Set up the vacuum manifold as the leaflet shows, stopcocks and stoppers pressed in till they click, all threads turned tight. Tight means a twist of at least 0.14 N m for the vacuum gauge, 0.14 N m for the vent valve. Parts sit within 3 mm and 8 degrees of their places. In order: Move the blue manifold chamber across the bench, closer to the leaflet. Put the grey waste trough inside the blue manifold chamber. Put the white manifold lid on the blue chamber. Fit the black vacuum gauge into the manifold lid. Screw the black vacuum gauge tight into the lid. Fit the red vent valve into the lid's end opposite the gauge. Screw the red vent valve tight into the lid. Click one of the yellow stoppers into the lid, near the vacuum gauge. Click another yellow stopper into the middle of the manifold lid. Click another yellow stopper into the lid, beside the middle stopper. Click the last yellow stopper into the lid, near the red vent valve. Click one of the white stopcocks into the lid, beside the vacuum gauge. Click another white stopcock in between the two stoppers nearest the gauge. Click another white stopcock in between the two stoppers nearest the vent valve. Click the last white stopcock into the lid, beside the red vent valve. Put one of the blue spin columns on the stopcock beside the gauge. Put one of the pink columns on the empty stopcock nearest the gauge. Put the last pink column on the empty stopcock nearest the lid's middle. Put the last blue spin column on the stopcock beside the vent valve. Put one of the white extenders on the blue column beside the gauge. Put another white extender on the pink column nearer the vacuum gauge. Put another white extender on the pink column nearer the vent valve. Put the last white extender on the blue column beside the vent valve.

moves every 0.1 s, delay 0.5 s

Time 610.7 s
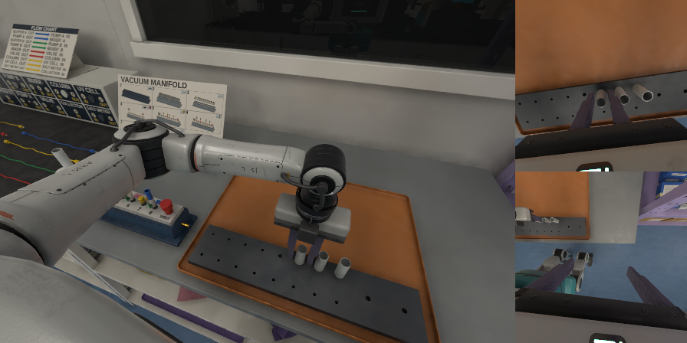C541 R597534247500600500590500455128e602482174 L524621312500600500595500468033e451556326 E527542

hold
hold
hold
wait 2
L500489500
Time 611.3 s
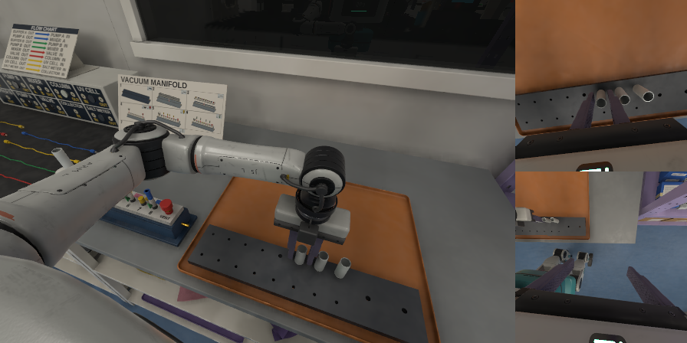C541 R597534247500600500590500455128e602482174 L524622312500600500595500468023e450556326 E527542

L498477502
L488469508
L476468515
L466473523
L460481527
L457486529
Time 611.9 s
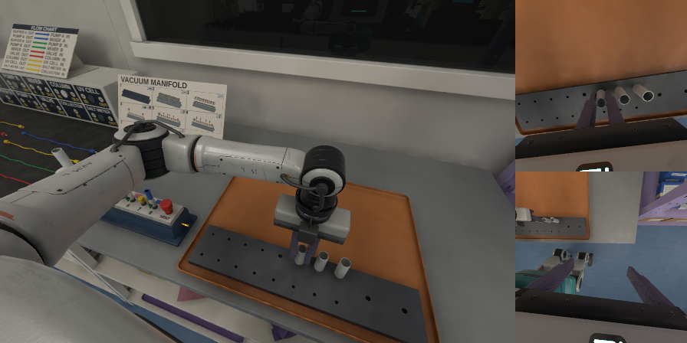C541 R597534247500600500590500455128e602482174 L524620312500600500595500468021e450556326 E527542

L457488530
L456489530
L456489530
L456490530
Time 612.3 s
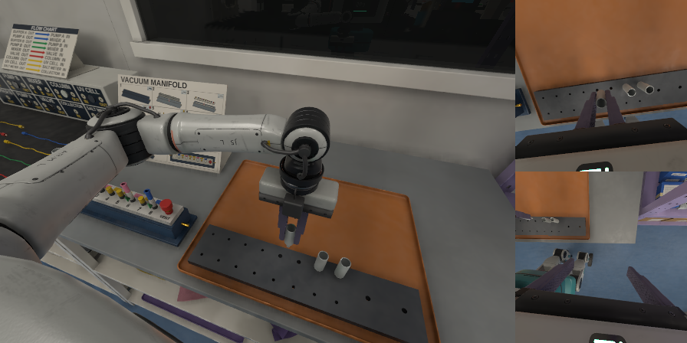C541 R597534247500600500590500455128e602482174 L515607318501600500595499468021e441549328 E527542

L456489529
L456489529
L456489528e471489485
L454489525
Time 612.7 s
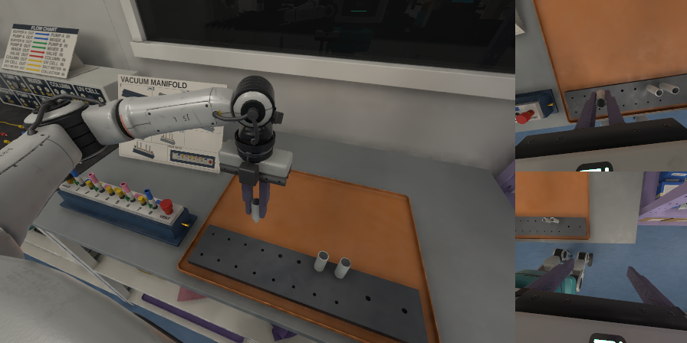C541 R597534247500600500590500455128e602482174 L496601330501600500595499468021e421546325 E527542

L452488521
L449489515
L448489509
L448489505
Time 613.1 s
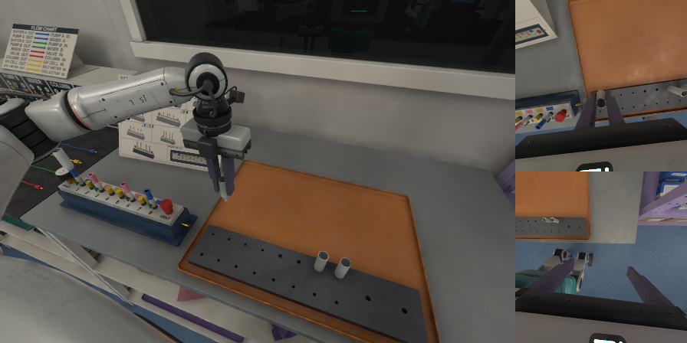C541 R597534247500600500590500455128e602482174 L476597343501600500595499468021e406543319 E527542

L448489504
L447489503
L447489502
L447489502
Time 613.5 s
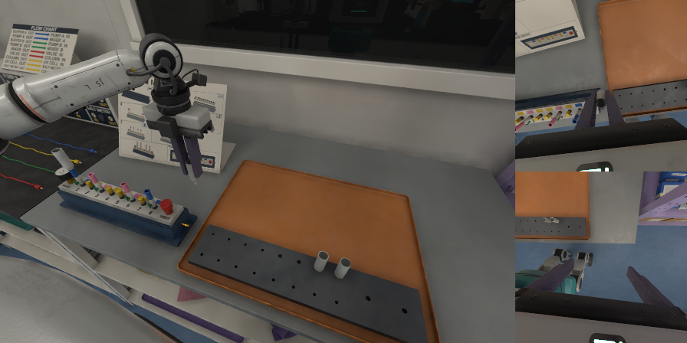C541 R597534247500600500590500455128e602482174 L455592352501600500595499468021e394539311 E527542

L447489502500499501500
L447490502
L448491503
L449496503
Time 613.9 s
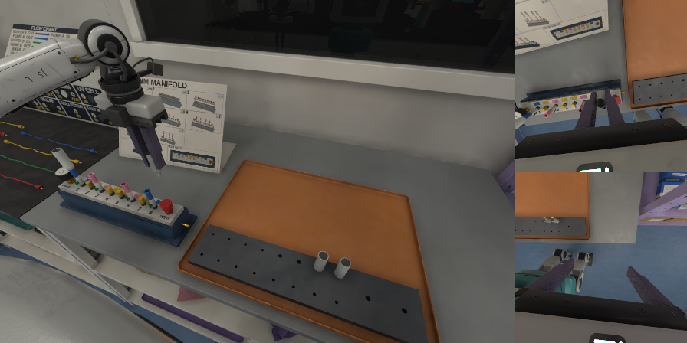C541 R597534247500600500590500455128e602482174 L432587353501600500595499468021e383537299 E527542

L453502502
L468510501
L484514501
L494510501
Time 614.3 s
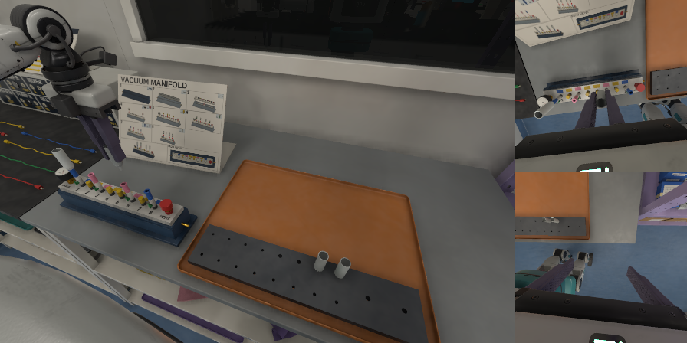C541 R597534247500600500590500455128e602482174 L409582354501600500595499468021e376535290 E527542

hold
hold
hold
L500504500
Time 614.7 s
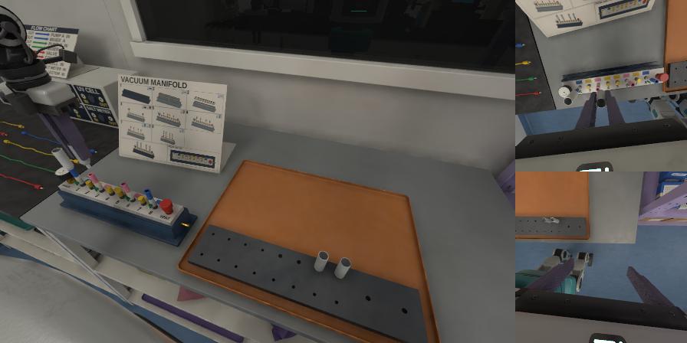C541 R597534247500600500590500455128e602482174 L390583355501600500595499468021e374534284 E527542

L500507500
L500508500
L500508500
hold
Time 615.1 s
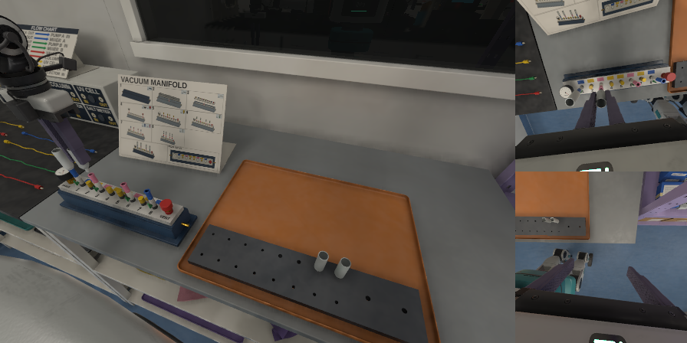C541 R597534247500600500590500455128e602482174 L389585355500600500595500468021e373534283 E527542

hold
hold
L500503500
L500507500
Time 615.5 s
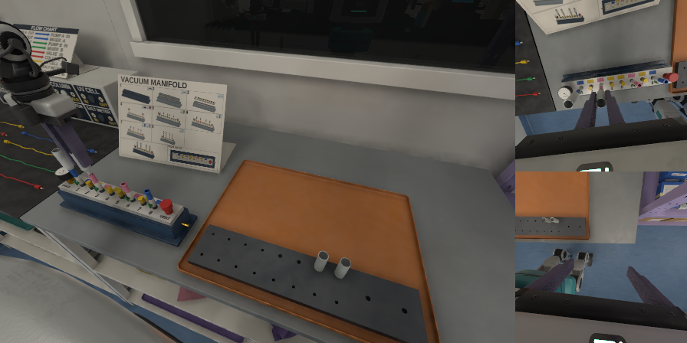C541 R597534247500600500590500455128e602482174 L389588355500600500595500468021e373534283 E527542

L500508500
L500507500
hold
hold
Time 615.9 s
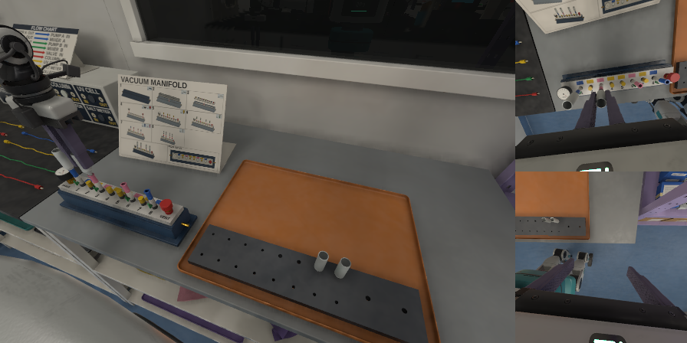C541 R597534247500600500590500455128e602482174 L389589355500600500595500468021e373534283 E527542

hold
L500502500
L500500500500500500510
L500500500500500500508
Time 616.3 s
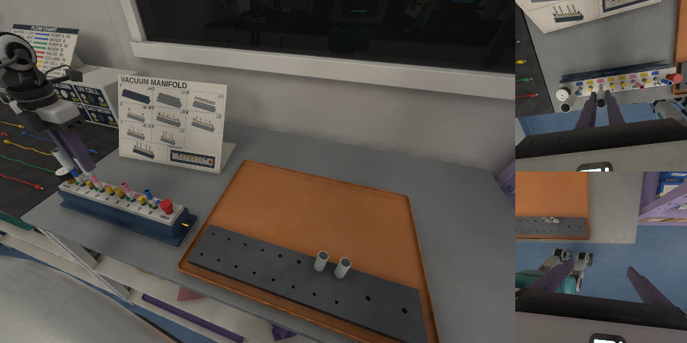C541 R597534247500600500590500455128e601482174 L388591355500600500595500469021e373534282 E527542

hold
hold
hold
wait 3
L500489500
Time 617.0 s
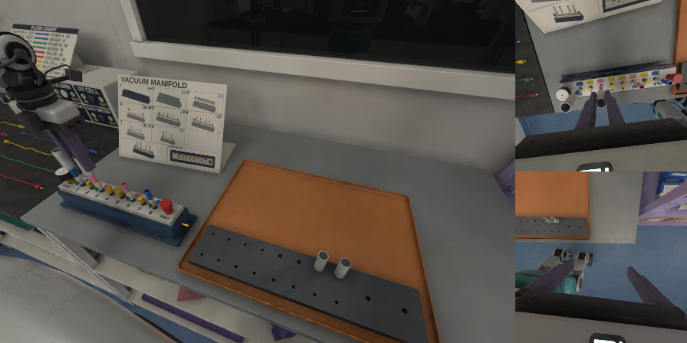C541 R597534247500600500590500455128e602482174 L389591355500600500595500469027e373534282 E527542

L500476500
L502462500
L507456498
L523468492
L540484486499500500504
L550498483
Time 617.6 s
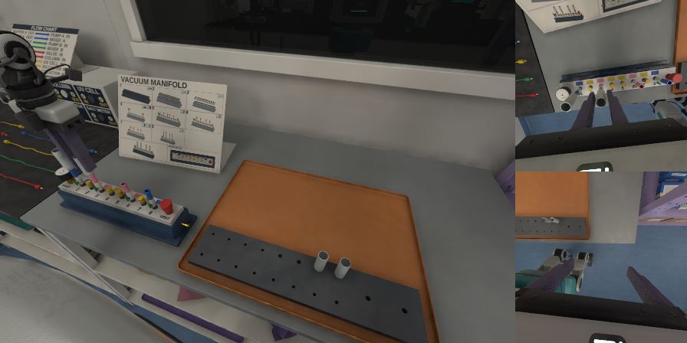C541 R597534247500600500590500455128e602482174 L389590355500600500595500469029e373534282 E527542

L552507483
L552512483
L552512483
L552512482
